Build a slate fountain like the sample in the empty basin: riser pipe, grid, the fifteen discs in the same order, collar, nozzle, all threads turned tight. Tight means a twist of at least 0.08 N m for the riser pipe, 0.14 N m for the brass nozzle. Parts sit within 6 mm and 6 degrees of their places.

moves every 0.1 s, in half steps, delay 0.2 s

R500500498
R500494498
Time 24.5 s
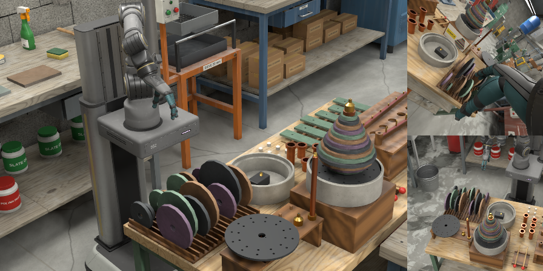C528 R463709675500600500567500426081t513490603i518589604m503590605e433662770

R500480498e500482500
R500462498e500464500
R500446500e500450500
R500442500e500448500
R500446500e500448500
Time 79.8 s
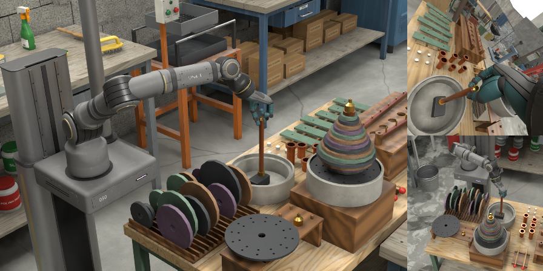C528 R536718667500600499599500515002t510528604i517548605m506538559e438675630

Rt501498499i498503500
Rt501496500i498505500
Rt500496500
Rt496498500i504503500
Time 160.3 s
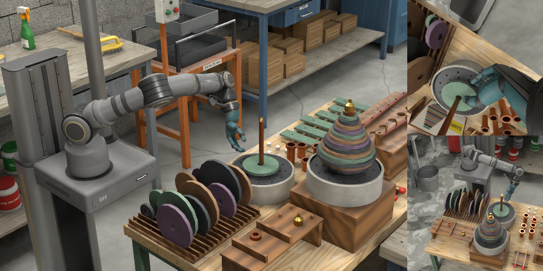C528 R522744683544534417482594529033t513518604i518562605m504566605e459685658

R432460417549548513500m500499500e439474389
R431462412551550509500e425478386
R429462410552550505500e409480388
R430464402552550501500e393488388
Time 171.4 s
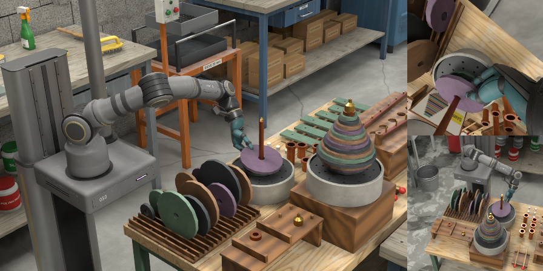C528 R529749678555524420486597520005t513527604i518545606m504546606e459685658

hold
hold
R500498498502500500500t501514496i498489496m501495498
R498496500t501500500i501500500m501500500
Rt500499500i500501500m501501500
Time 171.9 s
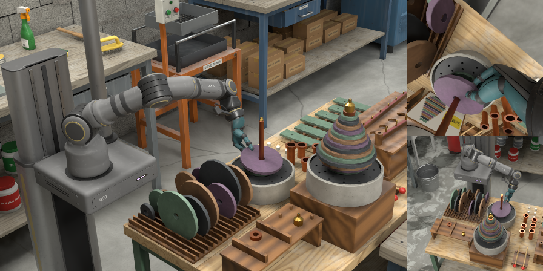C528 R529749678555529421483596523005t513528604i518545606m503546606e458685657

R498494500t500498500i501501500m500501500
R498494500t500498499i500501499m500501499
R496492504t500497500i500501499m500502499
R491492511t500493500i500512499m500510499
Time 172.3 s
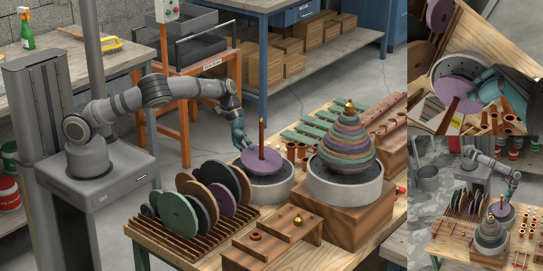C528 R529749678555529422483596524010t513527604i519548607m503549607e458685657

R484490520t500490500i499516498m500514498
R479490528t500493500i499514497m500513498
R477488530500502500500t500497500i498508497m500507497
R477480530500506500500
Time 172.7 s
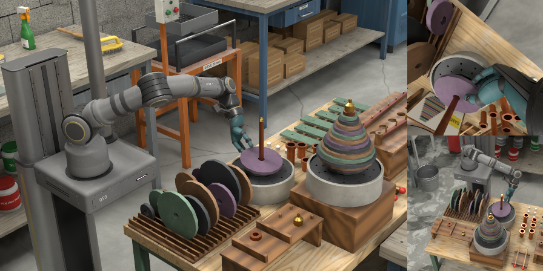C528 R527747680555529422483596524026t513520604i519559606m503559606e458684657

R479470524502514502500t500501500i500497501m500497500
R475456509510526505500i501494502m500495502
R467448489517538510500
R450450455529546513500e479478452
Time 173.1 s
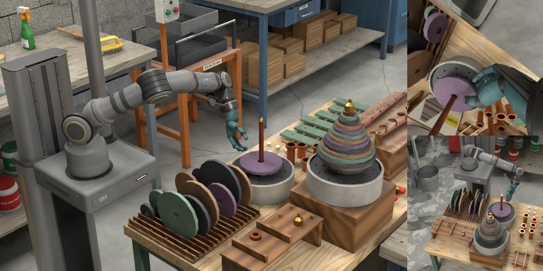C528 R524744685552530420484596525036t513517604i517566604m503565604e458682660

R437458425539550516500e462470416
R429466404547550515500e443466390
R426468398551552511500e426464384
R429470394552552507500e413472384
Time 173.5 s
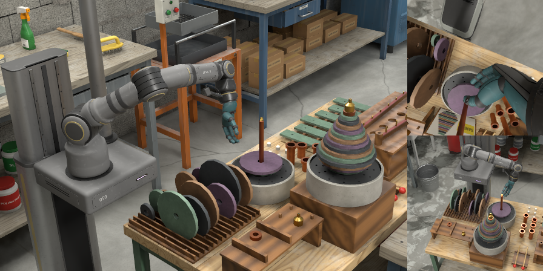C528 R515737680529545415486589543030t513518604i518561605m503561606e454679654

R433470392554552504500e403480389
R441470389552552499500e394492397
R447470388553552497500e391504404
R454470385551550493500e390516414
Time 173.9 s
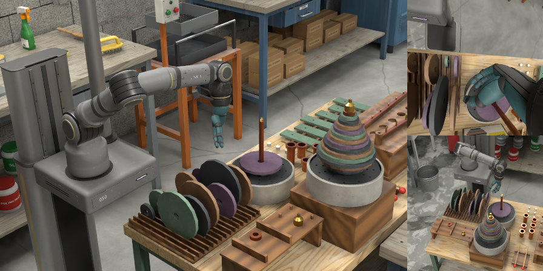C528 R502732662502570429499571570030t513518604i518561605m503561606e440673634

R462472383551550489500
R468472380550550483500
R474472381548552481500
R476474381545550476500
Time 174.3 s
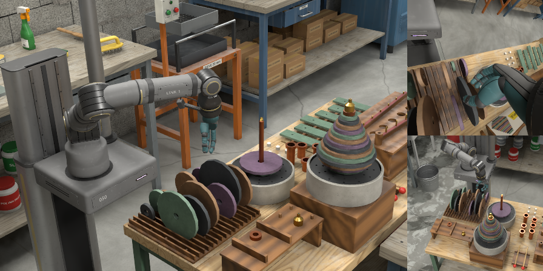C528 R493728644487589457525545586030t513518604i518561605m503561606e421675618

R478480387541548474500
R482498404535540475500e425552468
R486520424526532481500
R491542453515520488500
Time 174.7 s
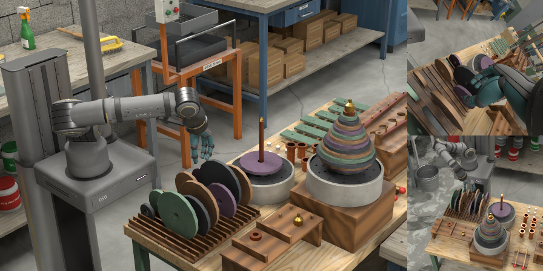C528 R489724624491599487555515582030t513518604i518561605m503561606e403682610

R496550477
R499538492
hold
hold
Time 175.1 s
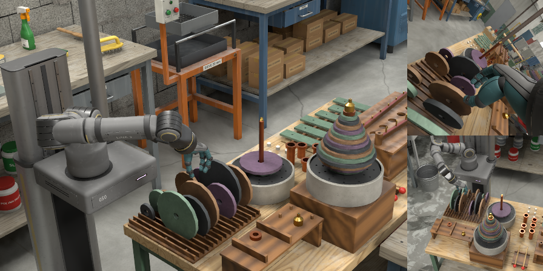C528 R487729614500600500568500573030t513518604i518561605m503561606e395689606

hold
hold
R500518500t500504500i500495500m500494500
R500538502
R500550502i500495500m500494500
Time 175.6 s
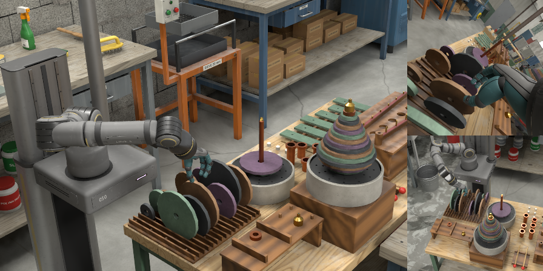C528 R487732614500600500568500573030t513518604i518561605m503561606e395690606

R498548502t500504500i500495500m500494500
R500532500i500495500m500494500
Rt500504500i500495500m500494500
R500504500t500504500i500495500m500494499
